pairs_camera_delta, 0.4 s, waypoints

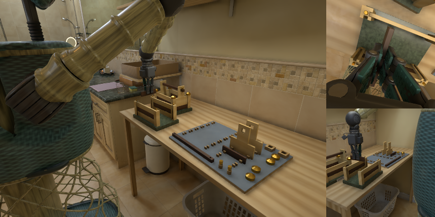R -89 -112 1137, 3 93 36, 66 25 -71, 7. Base. Camera 491, -3 -93 -36

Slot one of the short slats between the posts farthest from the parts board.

position x=-30 y=+8 z=+49 rotation rx=+0.5 ry=+2.5 rz=+0.9 grip=-7 | base forward=+0 left=+0 turn_left=+0.0
